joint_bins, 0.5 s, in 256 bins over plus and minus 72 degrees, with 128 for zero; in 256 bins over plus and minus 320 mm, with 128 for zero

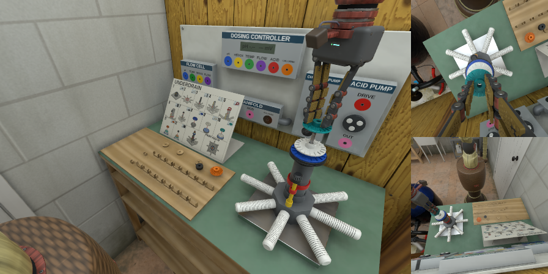R joints 36 24 20 69 0 68 0, 577 -397 355, -1 0 -100, 58 81 -1, 21. Torso joints 289. Base. Camera 113 -348 571, 73 39 -56, 45 -89 -3

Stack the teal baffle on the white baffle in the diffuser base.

128 128 129 128 128 126 128 27 128 128 128 128
